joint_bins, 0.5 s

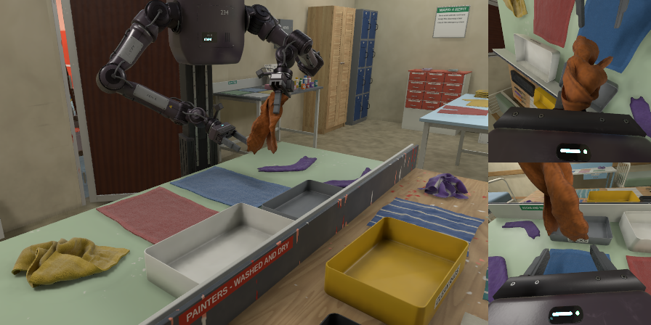R joints 17 45 -91 108 40 -18 -147, 386 -23 186, 75 51 -42, 56 -83 0, 80. L joints 39 38 -44 112 -76 -36 168, 488 61 323, 36 -38 -85, -47 71 -52, 8. Torso joints 945. Base. Camera 1564 -671 562, -83 46 -31, 49 87 0

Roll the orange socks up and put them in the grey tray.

128 128 128 128 128 128 128 185 112 148 138 139 140 136 117 12 128 128 128 128
